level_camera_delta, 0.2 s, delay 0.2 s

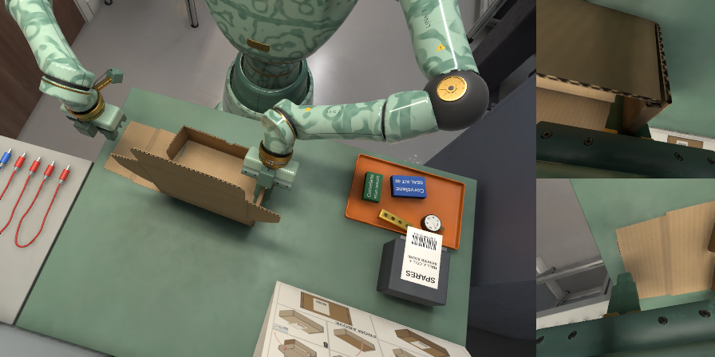R -323 760 379, 1 100 1, 94 0 -33, 0. L 27 780 232, -18 85 -49, 94 1 -34, 9. Base. Camera 1591, 5 94 34, 100 -6 0

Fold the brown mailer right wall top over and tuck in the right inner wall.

R483536503500500500500 L499506501501499500495 B500500500
